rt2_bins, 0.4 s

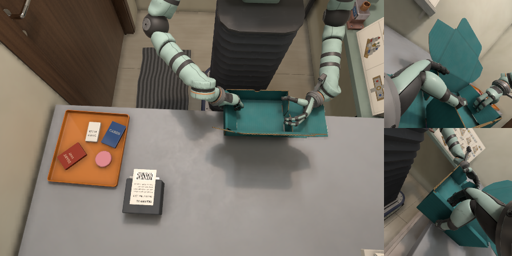R 391 -99 891, -1 3 -100, -4 100 4, 38, tips 13 12 104, 18 62 105, 3 65 104. L 411 99 929, 4 -100 -1, -99 -4 -11, 74, tips 18 4 103, 18 -80 106, 7 -86 104. Base. Camera 797 -204 1779, -33 -3 -94, -6 100 -1

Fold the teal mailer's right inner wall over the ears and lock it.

0 128 124 122 128 128 128 175 128 132 127 128 125 128 128 124 128 128 128 128 128 128 128 5 128 128 128 128 128 128 128 128 128 128 128 128
